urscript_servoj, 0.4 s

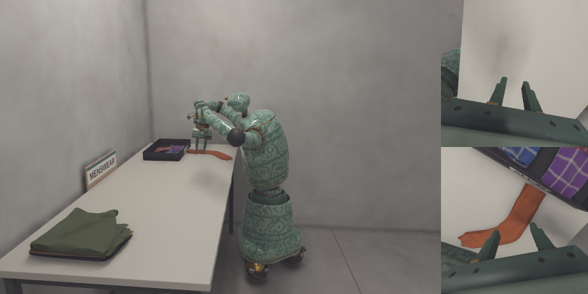R joints 141 56 -98 120 -109 122 -9, 466 -247 928, -1 -3 -100, 52 -85 2, 63. L joints 144 67 -93 125 153 -125 10, 459 286 951, 13 0 -99, 99 -5 13, 32. Torso joints 121. Base. Camera 419 2079 1436, -4 -97 -25, -100 4 0
servoj([2.4687, 0.9852, -1.7129, 2.0990, -1.8976, 2.1207, -0.1629]) # right
rq_move(110) # right
servoj([2.5051, 1.1637, -1.6278, 2.1817, 2.6748, -2.1744, 0.1822]) # left
rq_move(180) # left
set_torso([0.121])
set_base([0.000, 0.000, 0.0000])

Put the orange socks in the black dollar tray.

servoj([2.4222, 1.0222, -1.7007, 2.3049, -1.8670, 2.0837, -0.2129]) # right
set_base([0.000, 0.000, 0.0001])
